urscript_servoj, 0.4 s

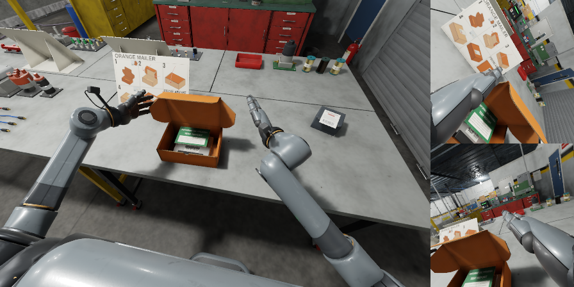R joints 11 26 -38 122 3 -42 90, 554 19 251, 27 83 -48, 96 -22 16, 28, tips 58 103 74, 33 143 96, 6 153 102, -22 145 97. L joints -8 44 14 99 -86 45 -125, 566 317 264, 43 -90 -11, -79 -43 44, 28, tips 58 -103 74, 33 -143 97, 6 -153 101, -22 -144 97. Torso joints 764. Base. Camera 124 15 653, 61 12 -78, 19 -98 0
servoj([0.1833, 0.4624, -0.6552, 2.1373, 0.0480, -0.7332, 1.5692]) # right
rq_move(180) # right
set_thumb([0.058, 0.103, 0.074]) # right
set_index([0.033, 0.143, 0.096]) # right
set_middle([0.006, 0.153, 0.102]) # right
set_ring([-0.022, 0.145, 0.097]) # right
servoj([-0.1430, 0.7619, 0.2406, 1.7312, -1.4958, 0.7852, -2.1870]) # left
rq_move(180) # left
set_thumb([0.058, -0.103, 0.074]) # left
set_index([0.033, -0.143, 0.097]) # left
set_middle([0.006, -0.153, 0.101]) # left
set_ring([-0.022, -0.144, 0.097]) # left
set_torso([0.764])
set_base([0.000, 0.000, 0.0000])

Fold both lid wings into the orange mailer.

servoj([0.2335, 0.2880, -0.5542, 2.0541, 0.2636, -0.8397, 1.7698]) # right
rq_move(181) # right
set_middle([0.006, 0.152, 0.102]) # right
servoj([-0.1433, 0.7618, 0.2402, 1.7320, -1.4959, 0.7852, -2.1846]) # left
rq_move(181) # left
set_index([0.033, -0.142, 0.097]) # left
set_base([0.000, 0.000, -0.0003])
